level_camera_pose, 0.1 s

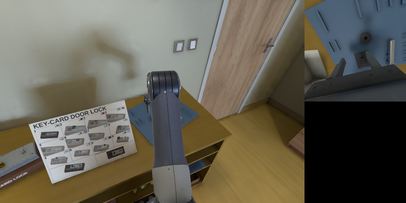R 8 630 684, 0 100 -1, 81 1 59, 64. Base. Camera 734, 0 64 77, 100 0 0
R502657421500600499581501559064 B500500500

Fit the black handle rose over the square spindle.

R506663431500600500587500550064
